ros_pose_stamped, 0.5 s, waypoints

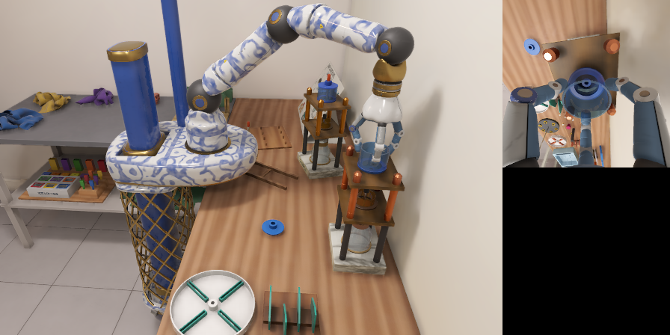R 535 -287 339, 0 -2 -100, 77 -64 2, 64, tips 0 -40 146, 35 20 147, -35 19 146. Base. Camera 287 -1049 762, -6 85 -53, 100 7 -1
pose: {position: {x: 0.5350, y: -0.2874, z: 0.3393}, orientation: {x: 0.905, y: 0.425, z: -0.003, w: 0.011}}
gripper: {position: 0.0640}
thumb: {thumb_x: 0.0000, thumb_y: -0.0397, thumb_z: 0.1464}
index: {index_x: 0.0351, index_y: 0.0201, index_z: 0.1465}
middle: {middle_x: -0.0349, middle_y: 0.0194, middle_z: 0.1464}
base: {forward: 0.0000, left: 0.0000, turn_left: 0.000}

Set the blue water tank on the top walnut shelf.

pose: {position: {x: 0.5351, y: -0.2875, z: 0.3313}, orientation: {x: 0.905, y: 0.425, z: -0.003, w: 0.012}}
gripper: {position: 0.0667}
thumb: {thumb_x: 0.0000, thumb_y: -0.0407, thumb_z: 0.1462}
index: {index_x: 0.0363, index_y: 0.0214, index_z: 0.1462}
middle: {middle_x: -0.0364, middle_y: 0.0206, middle_z: 0.1462}
base: {forward: 0.0002, left: 0.0001, turn_left: 0.000}
